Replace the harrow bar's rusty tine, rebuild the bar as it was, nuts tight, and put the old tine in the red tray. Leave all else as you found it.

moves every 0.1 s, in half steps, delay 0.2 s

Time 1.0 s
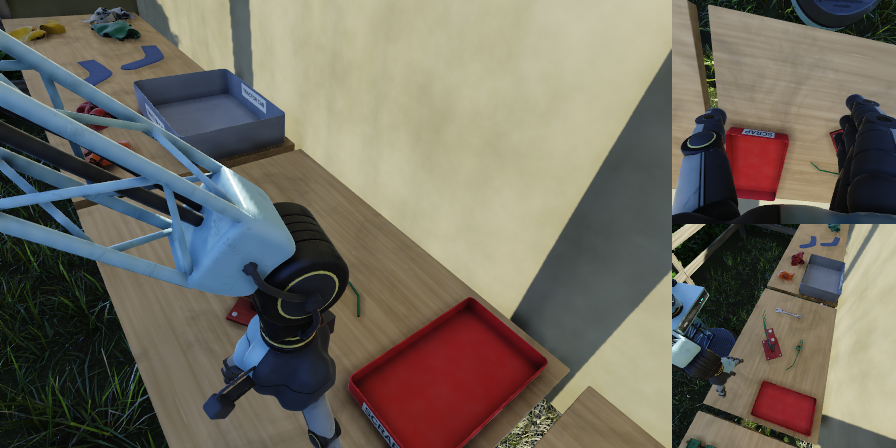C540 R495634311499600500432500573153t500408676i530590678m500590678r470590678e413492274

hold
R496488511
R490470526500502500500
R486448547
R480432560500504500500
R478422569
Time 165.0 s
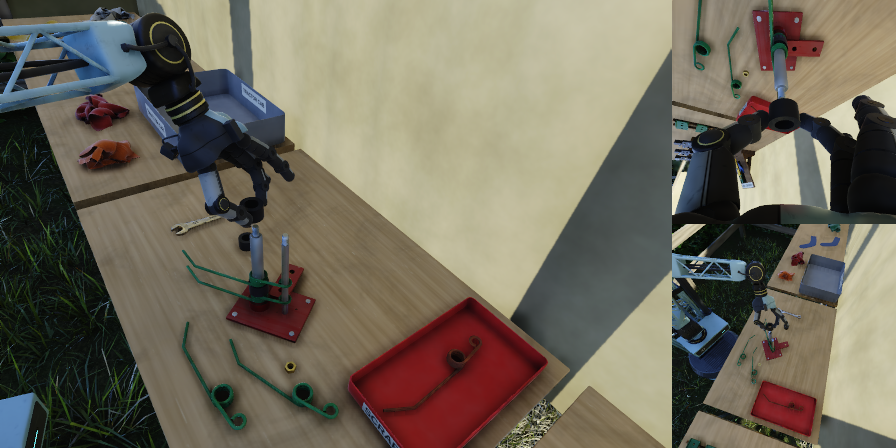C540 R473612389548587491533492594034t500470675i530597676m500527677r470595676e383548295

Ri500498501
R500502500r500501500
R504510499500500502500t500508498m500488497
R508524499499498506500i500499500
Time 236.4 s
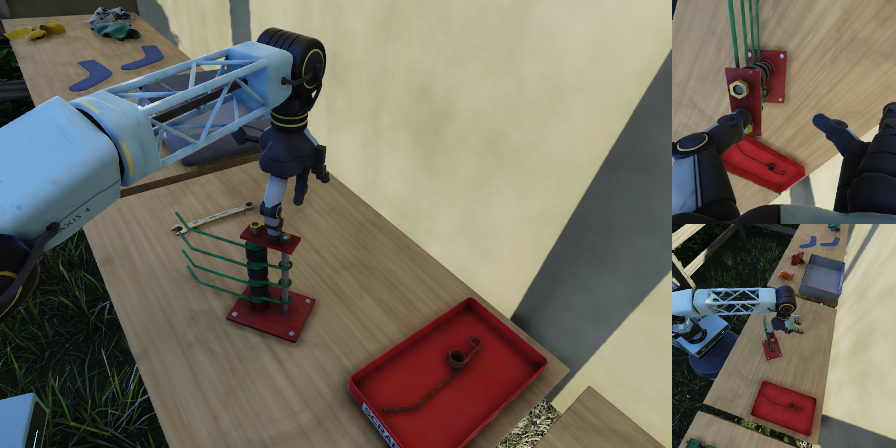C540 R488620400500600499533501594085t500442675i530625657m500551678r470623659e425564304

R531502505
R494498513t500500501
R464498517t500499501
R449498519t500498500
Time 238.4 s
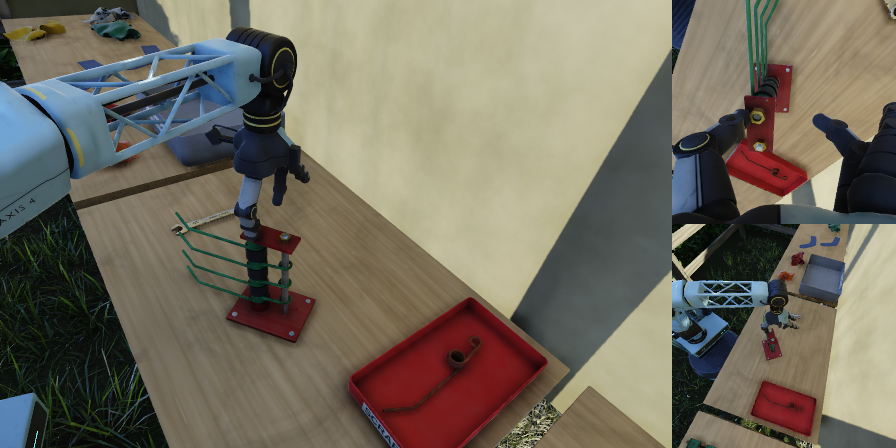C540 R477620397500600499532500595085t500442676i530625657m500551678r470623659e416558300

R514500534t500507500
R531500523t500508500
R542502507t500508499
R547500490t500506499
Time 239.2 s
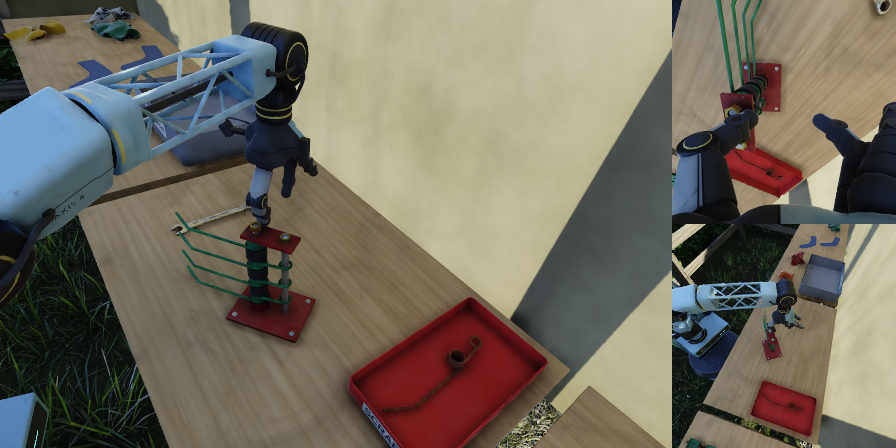C540 R482620404500600499534501594075t500453675i530625657m500551678r470623659e422563306

R472500479t500493501e475482474
R462498493t500493501
R457498508t500495500
R464500525
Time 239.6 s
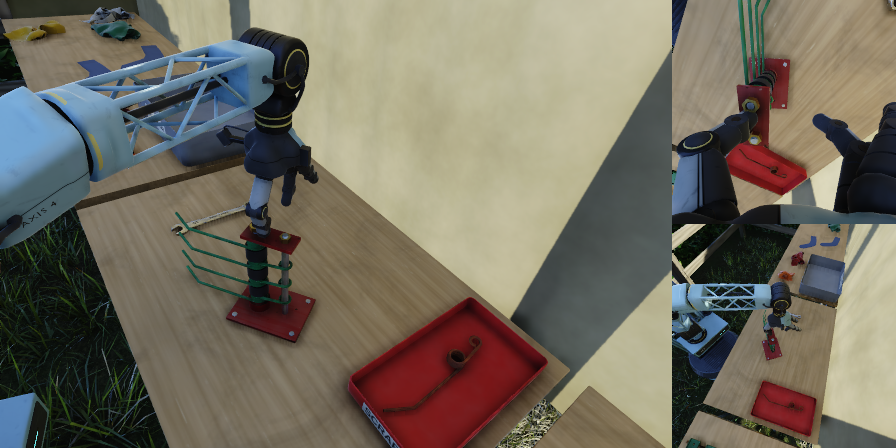C540 R481620397500600500532500595078t500450676i530625657m500551678r470623659e419560300

R475500533
R495500538t500504500
R508500533t500506500
R512500522t500507500
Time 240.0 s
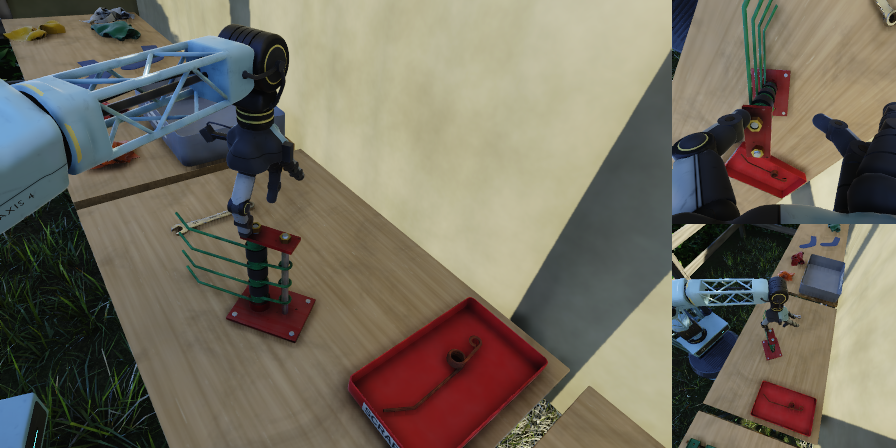C540 R474620399500600499532501595086t500441676i530625657m500551678r470623659e416559301

Rt500508500
Rt500506500
R506500497t500504500
R508500499
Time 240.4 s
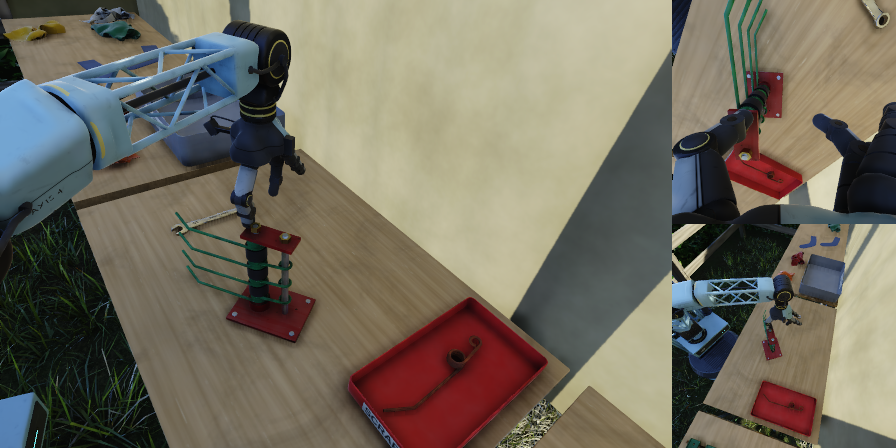C540 R475620405500600499533501594081t500446676i530625657m500551678r470623659e419561305

R518500501
R533500502
R539502493t500498500
R537502479t500496500
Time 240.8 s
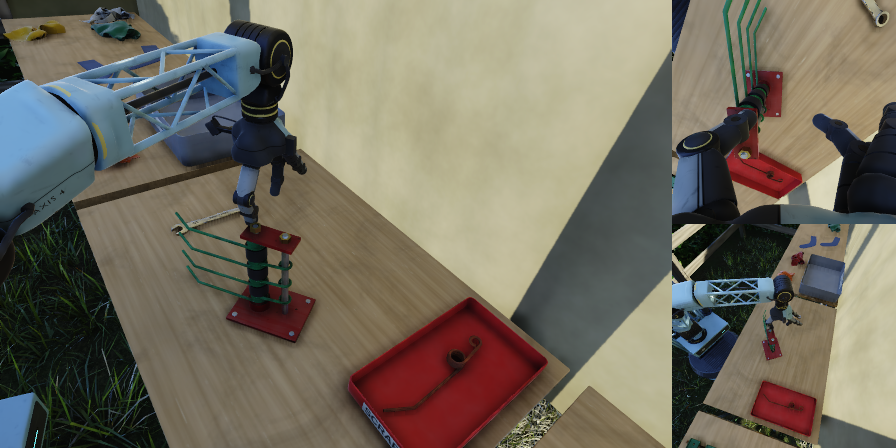C540 R475620405500600500533500594077t500451676i530625657m500551678r470623659e420561305

R521500468t500495500
R507500462t500493500
R488500466t500491501
R473498474t500490501
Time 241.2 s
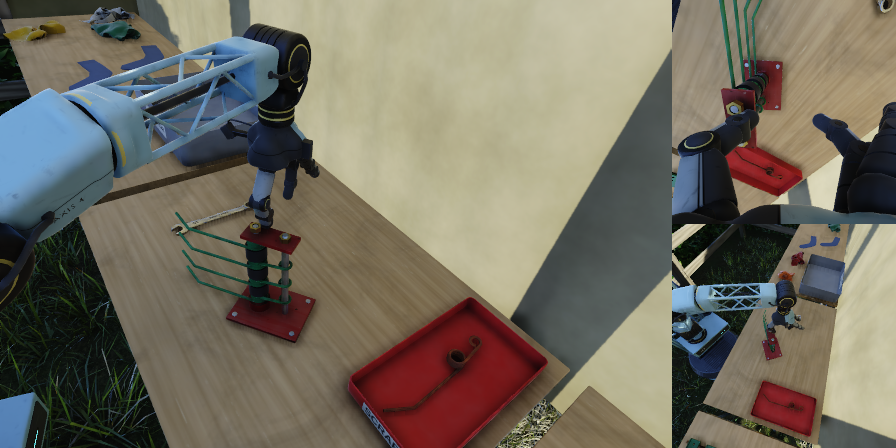C540 R482620403500600500533500594074t500454675i530625657m500551678r470623659e422563305

R462500491t500492500
R456498506t500495500
R465500522
R477500531t500501500
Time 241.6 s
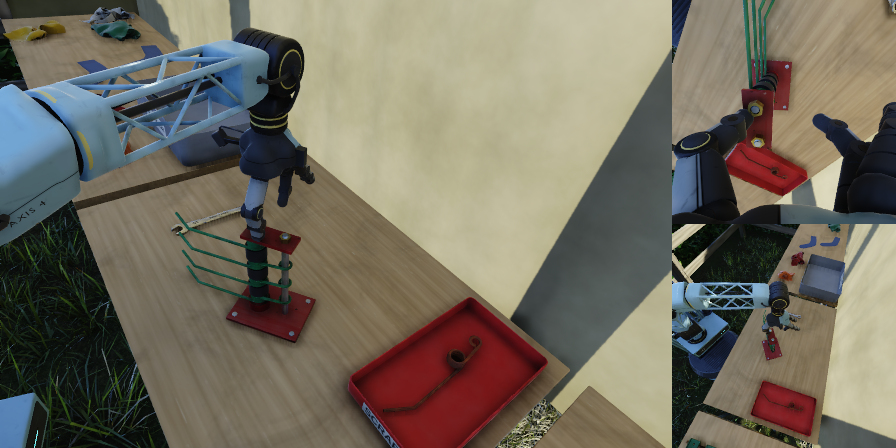C540 R480620397500600500532500595082t500446676i530625657m500551678r470623659e417559300

R496502535t500504500e522516518
R510500533t500505500
R527500524t500507500
R539500513t500508500
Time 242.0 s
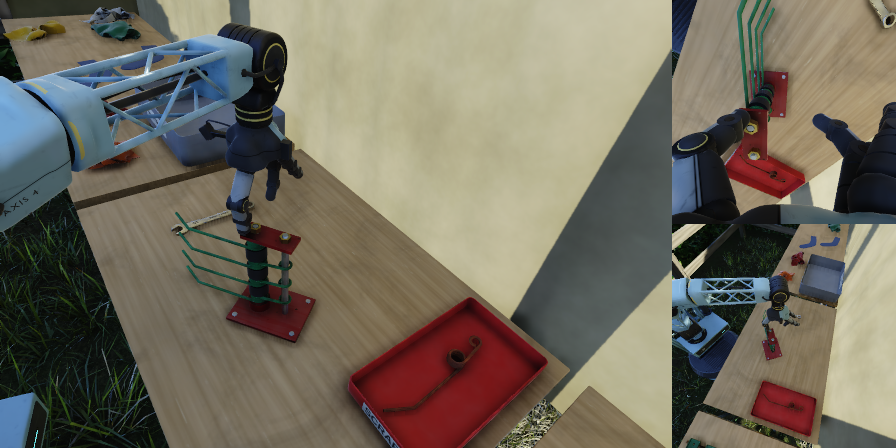C540 R474620402500600499533501595087t500440676i530625657m500551678r470623659e417559302

R548502493t500507500
R550502475t500505500
R530502464
R507500462t500498500
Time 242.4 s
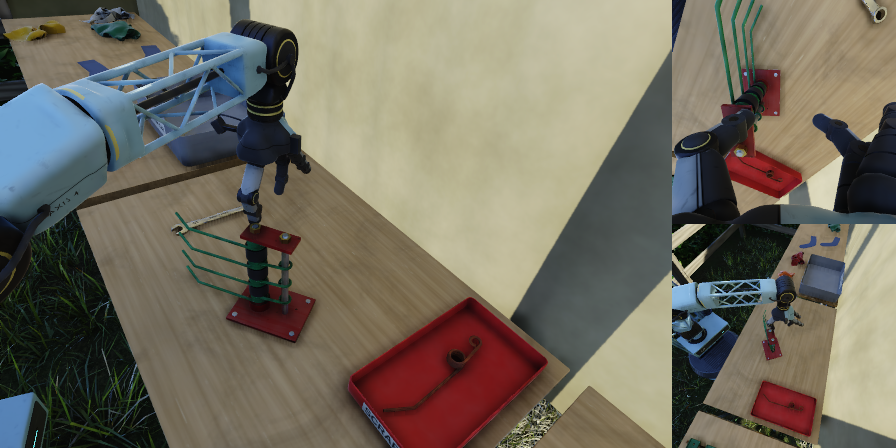C540 R477620407500600499534501594080t500448676i530625657m500551678r470623658e422563306

R488500466t500496500
R473500474t500493501
R463500488t500493501
R454500502t500492501
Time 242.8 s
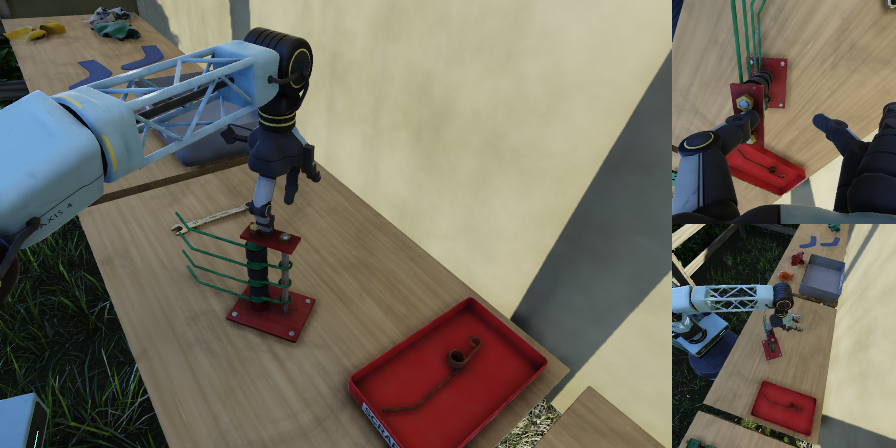C540 R483621399500600500533500594074t500453675i530625657m500551678r470623658e421561302

R459500522t500496500
R472500534
R493500538t500503500
R509500537t500505500
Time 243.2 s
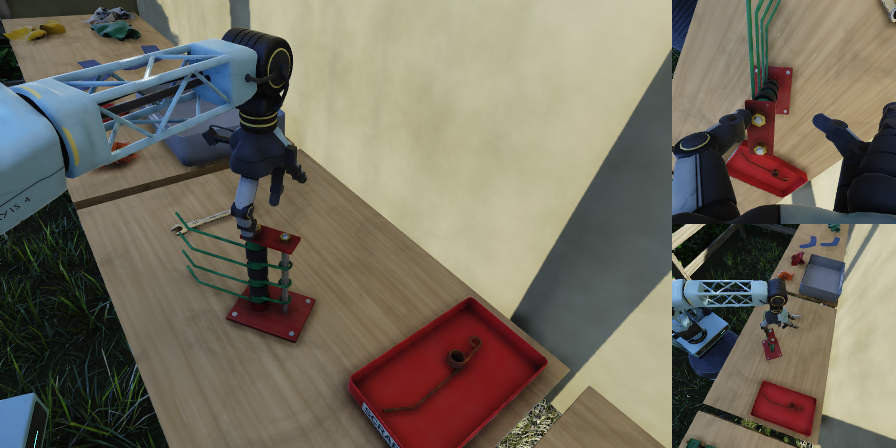C540 R475620398500600499532500595085t500443676i530625657m500551678r470623658e415558300

R525500528t500507500
R537502514t500508500
R546502494
R551502477t500504500
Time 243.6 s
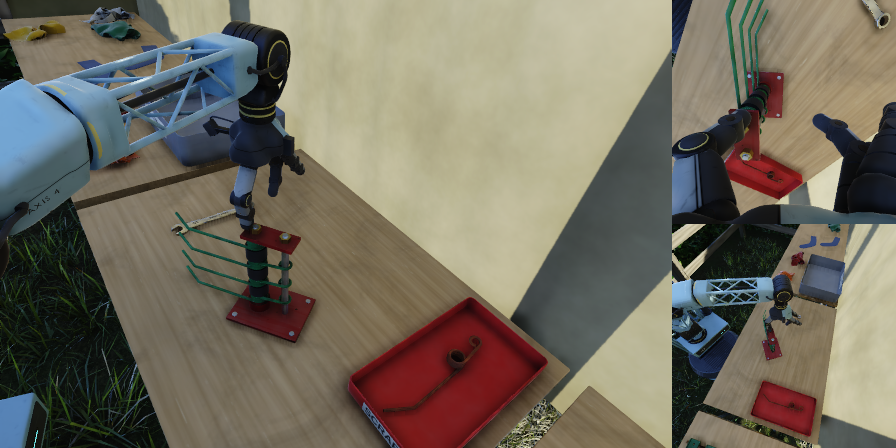C540 R475620406500600499533501594084t500443676i530625657m500551678r470623658e419561305

R530500466e510500478
R510500464t500498500
R491500463t500495500
R475500472t500494500
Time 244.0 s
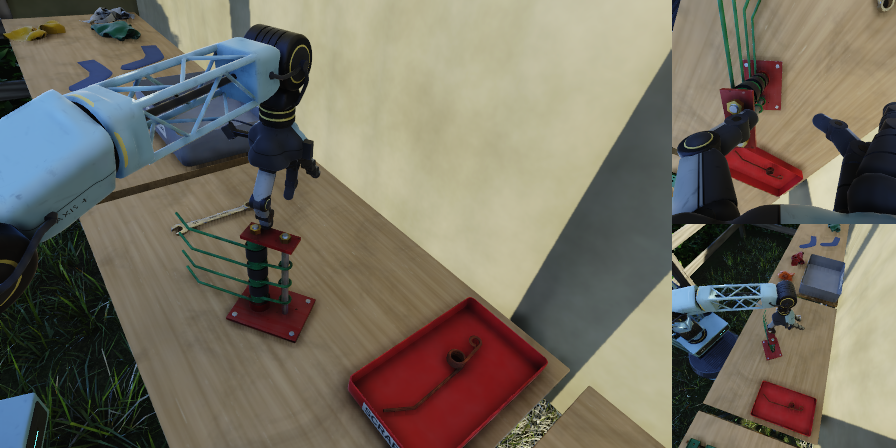C540 R483621403500600499533501594075t500453676i530625657m500551678r470623658e423563305

R463500486t500495500
R456500502t500495500
R461500521
R471500532
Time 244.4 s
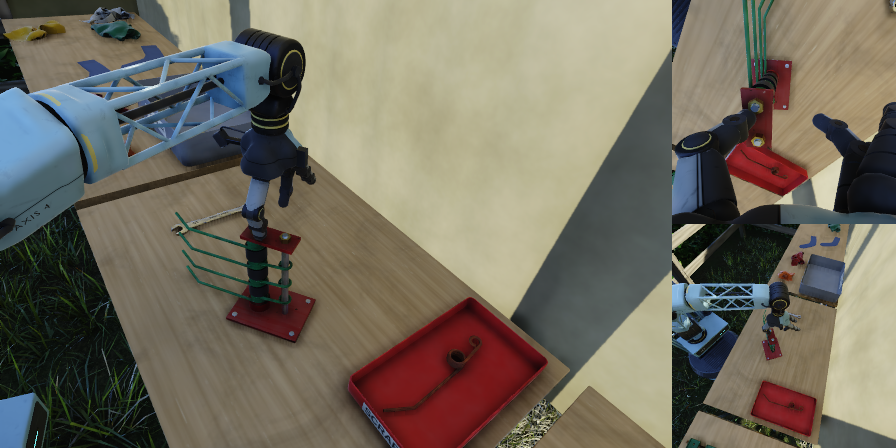C540 R480620396500600499532500595080t500448676i530625657m500551678r470623658e418559299

R491500538t500502500
R507500537t500504500
R526502530t500504500
R538502518t500505500
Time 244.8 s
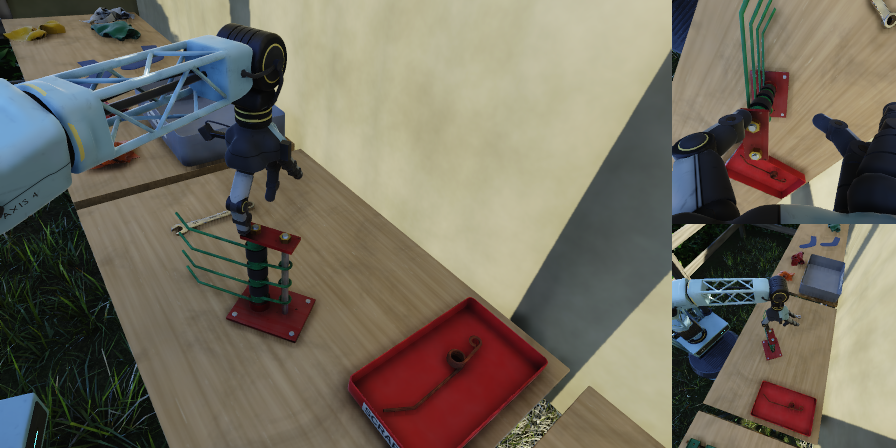C540 R474620402500600499533501595084t500443676i530625657m500551678r470623658e417559302

R544502498t500505500
R547502477t500503501
R530500466
R514500463
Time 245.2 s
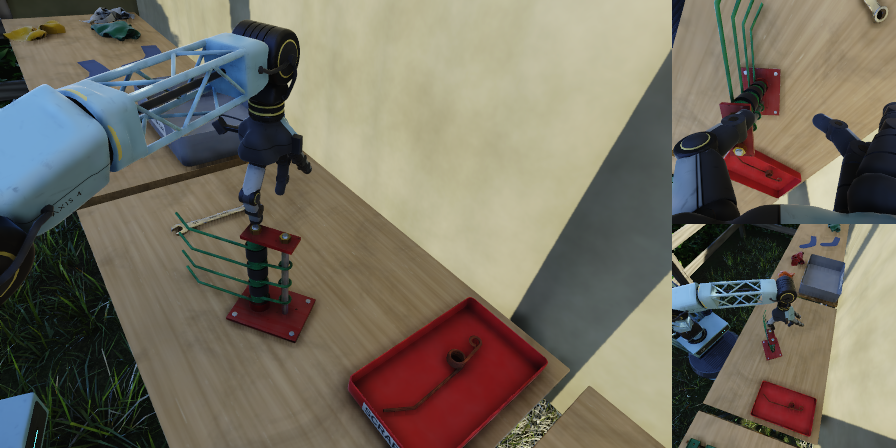C540 R479620406500600499533501594079t500449675i530625657m500551678r470623658e422563307

R506500466t500497500
R504496477t500497500
R499484484t500497500
R489474486
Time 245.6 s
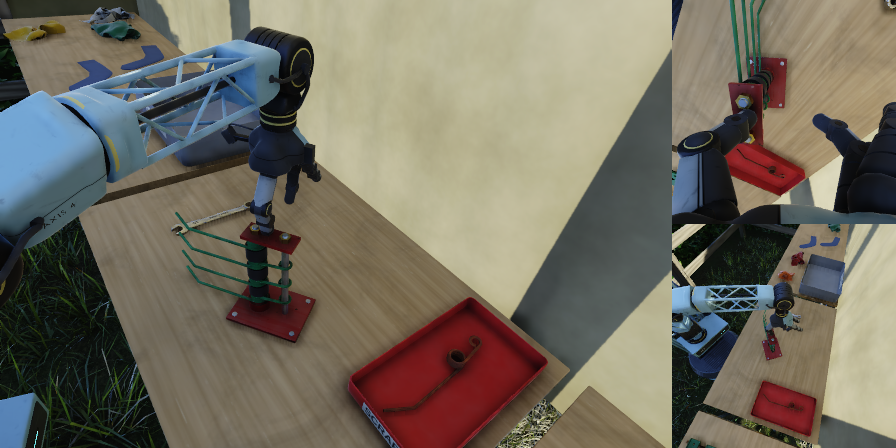C540 R483620400500600499533501594077t500450676i530625657m500551678r470623658e421562302

R473480474
R461494462
R456500459e451472462
R464500468
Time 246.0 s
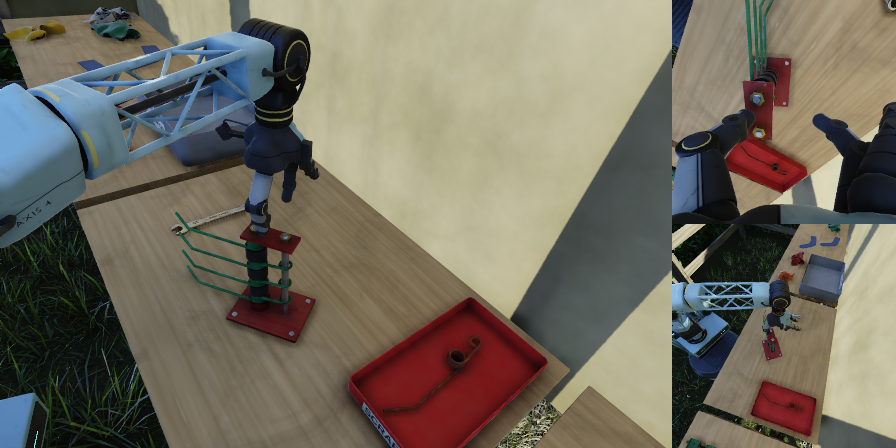C540 R481617395500600500533500595080t500448676i530625657m500551678r470623658e417559300

R480502481
hold
hold
hold
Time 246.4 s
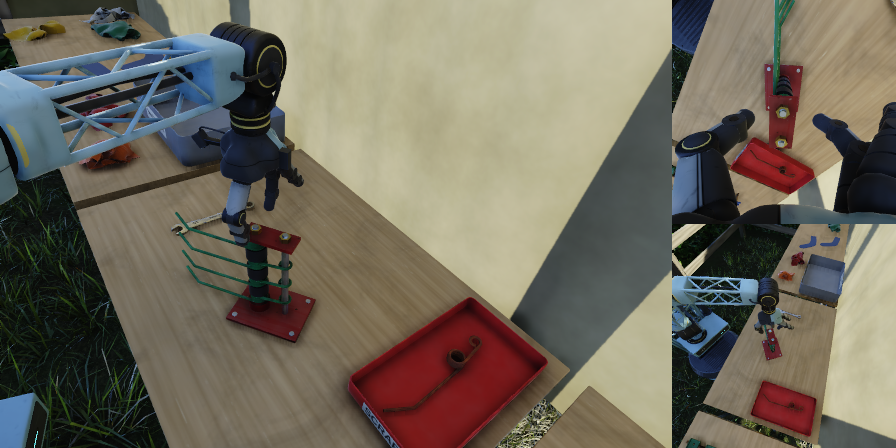C540 R474617389500600500533500595080t500447676i530625657m500551678r470623658e408555294

R498504500508478499500t500501500m500498500r500502498
R498508500516458497500t500505498m500495498
R500508498518452497500t500508493m500492493
R500506500516460499500t500511488m500490488r500502498
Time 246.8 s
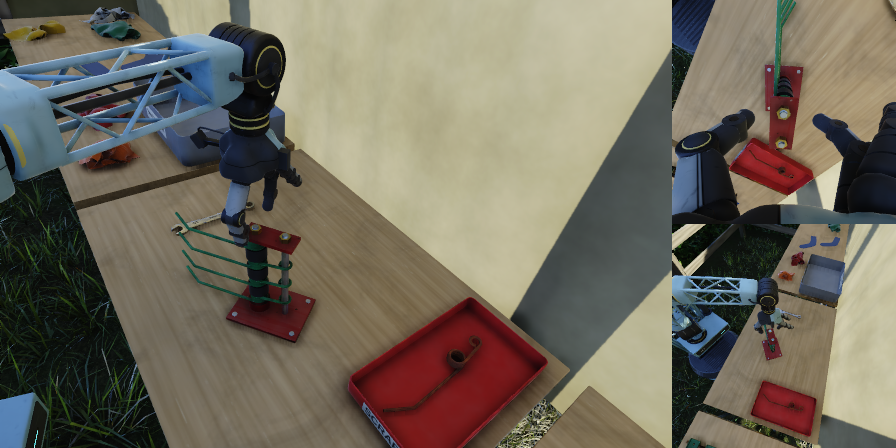C540 R474618389500600501527499596080t500447676i530625657m500551678r470623658e408554293

R500504500510476500500t500511484m500489485
R500500500t500511487m500490488
Rt500509491m500490493
Rt500506496m500496497
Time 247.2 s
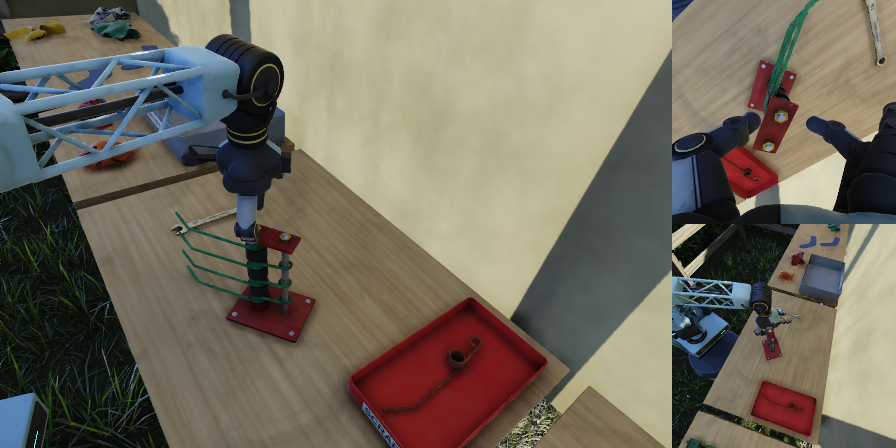C540 R474619389500599512500488599056t500459666i530625657m500538667r470622659e405553288

Rm500497499
Rt500502501m500496500
Rt500494506m500497499
Rt500503500i500495504m500488496r500499500
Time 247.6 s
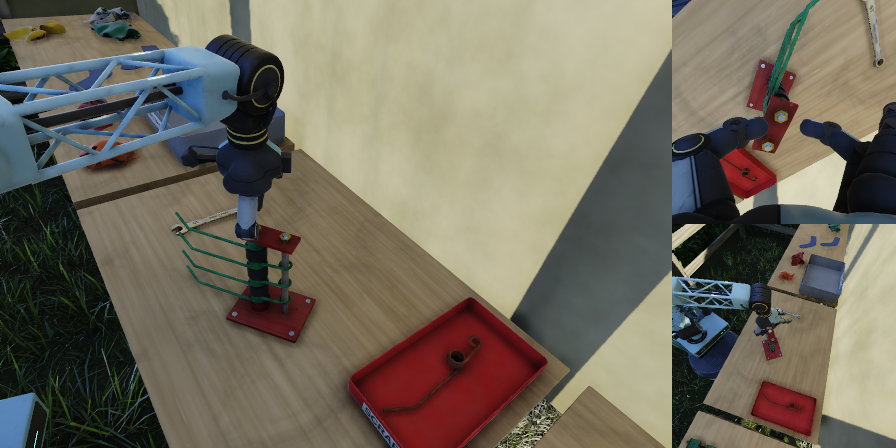C540 R474619389499599512499488599038t500469656i530625657m500530660r470622659e405553288

Rt500503500i500501500m500499500r500503497
Rt500507497i500498502m500496499r500502498
Rt500503500i500503498m500504503r500503497
R500502498t500501500r500503497
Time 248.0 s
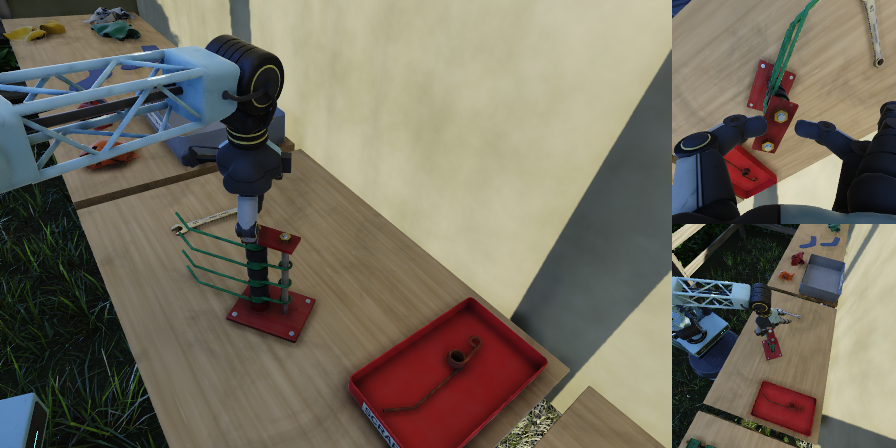C540 R474619389499599512500488599033t500467659i530623659m500523658r470620661e405553288

R500512498m500503501
R500524500r500503497
R500530500r500503497
R500526500r500503497
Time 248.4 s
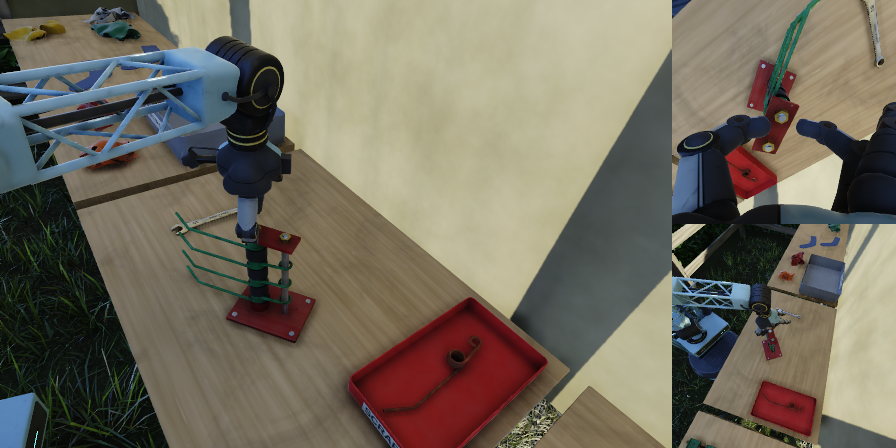C540 R474620389499599512500488599031t500471658i530625657m500526660r470618663e405553288

R500514500
hold
Rr500506495
hold
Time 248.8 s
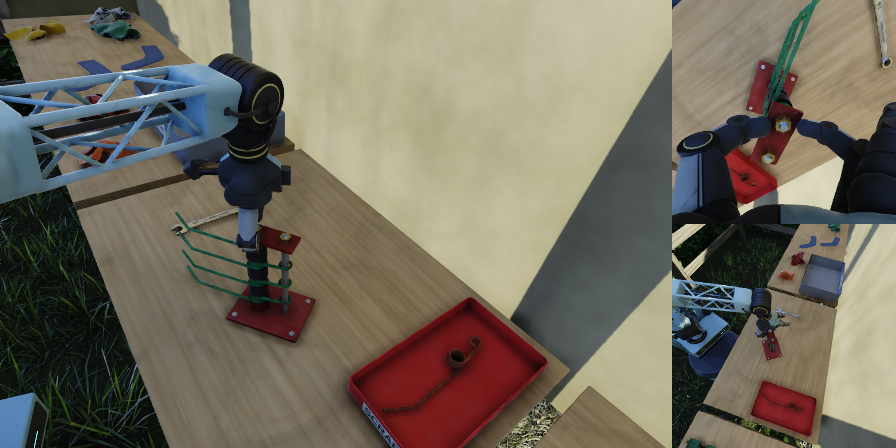C540 R474625389499599512500488599032t500471657i530625657m500527660r470616665e405553288

Rt500501500m500499500r500509492
Rt500505500m500495500
hold
Rm500495500
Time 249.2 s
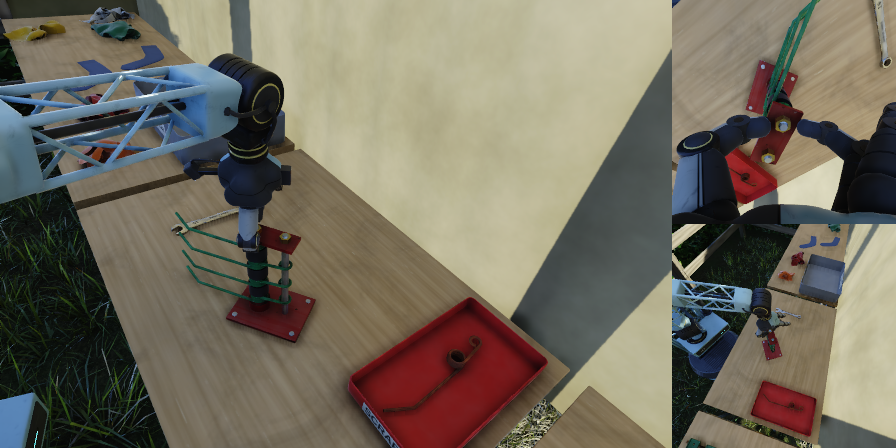C540 R474625389499599512500488599032t500472657i530625657m500526660r470618663e405553288

R500502500m500495500
Rt500502500m500495500
Rt500503500m500495500
Rm500495500
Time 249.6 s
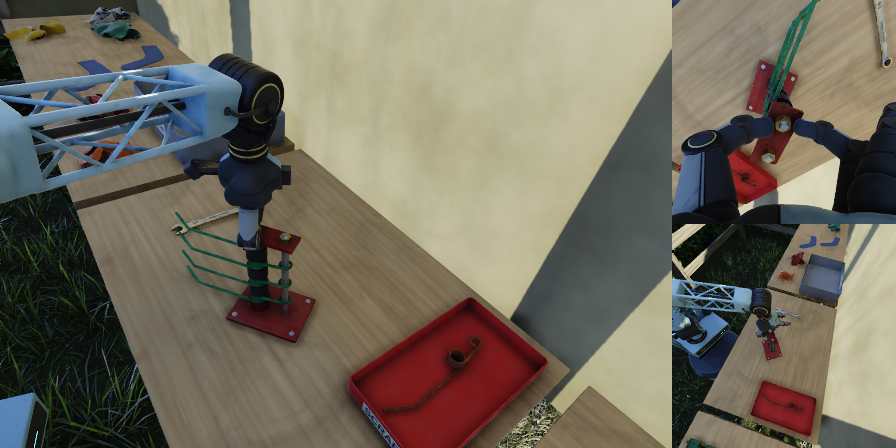C540 R474625389499599512500488599022t500476657i530625657m500521660r470620661e405553288

Rt500503501m500501500
Rt500504501m500501500
Rt500499501m500499500
Rt500503498i500498502m500490496r500503497
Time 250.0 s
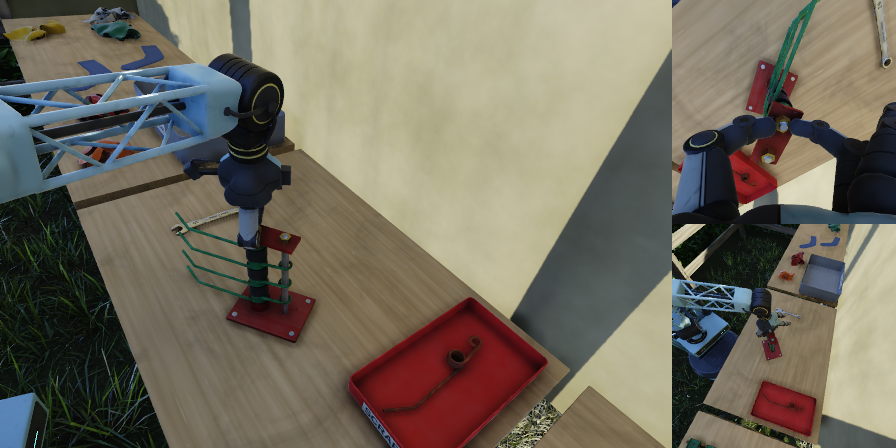C540 R474625389500599512499488599016t500478657i530625657m500517660r470620661e405553288

Rt500508495i500494505m500481490r500499500
Rt500511493i500492507m500479487r500496503
R500500498500504500500t500509495i500492507m500484491r500495504
R500502498500534500500t500510495i500492506m500483492
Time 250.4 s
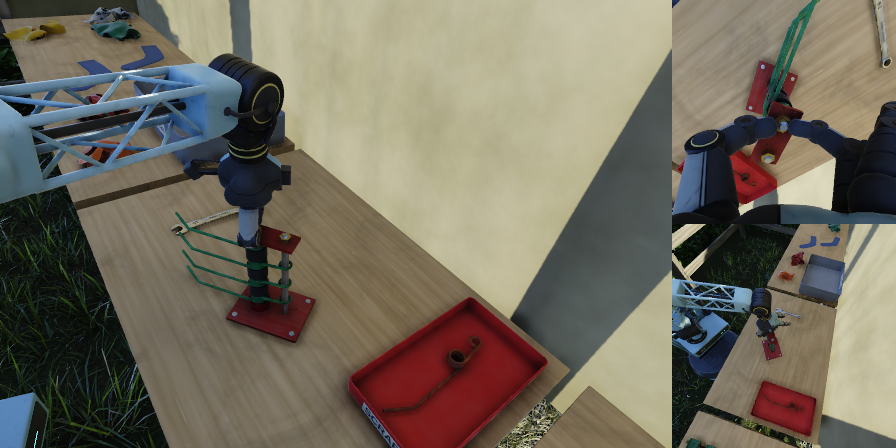C540 R474625389500599512499488599013t500480657i530622660m500515659r470617664e405553288

R500502500500566500500t500511494m500482491r500499500
R500502500500582500500i500495503
R500502498500584500500i500494504m500481490r500499500
R500502498500582500500t500512493i500493505
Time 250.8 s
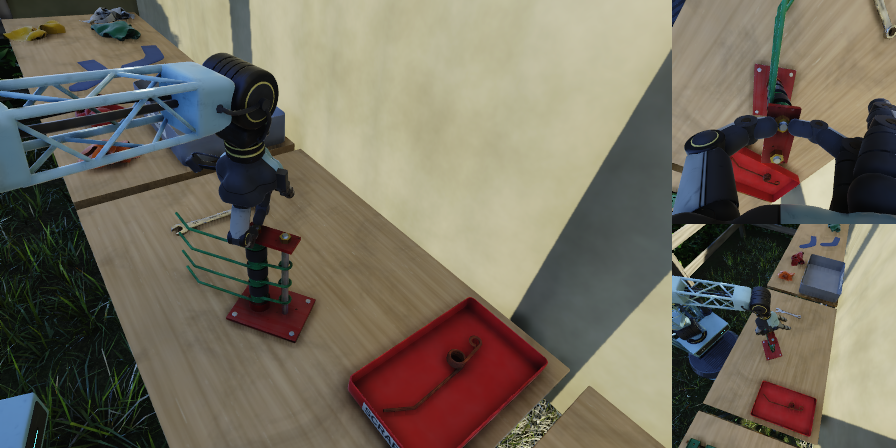C540 R474625389503599512529488595012t500480658i530612667m500515659r470610669e402552289

R500502498500582500500i500492505m500480489
R500502498500582500500
R500502498500584500500t500513492i500498501m500479488r500504497e498500511
R500502498500584502500t500514492i500497501m500478488
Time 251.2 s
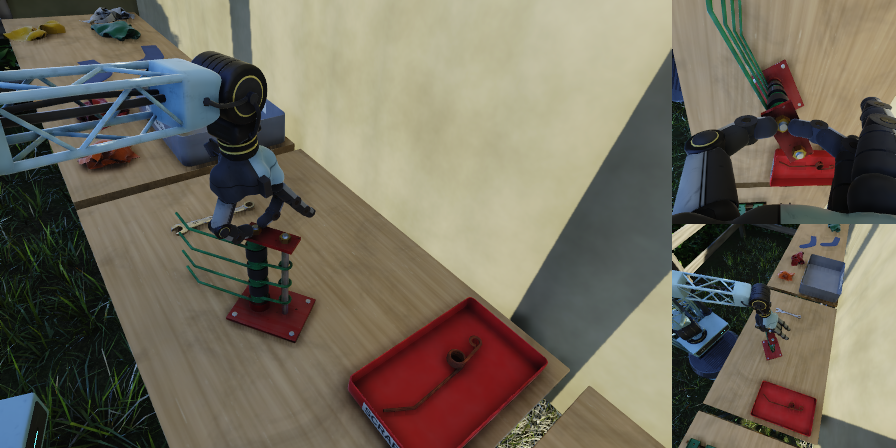C540 R474625389509599508577488563012t500480658i530605672m500515659r470605672e397551292

R500502498500582502500
R500502498500582500500i500496502r500505497
R500502498500582500500i500495502
R500502498500584500500
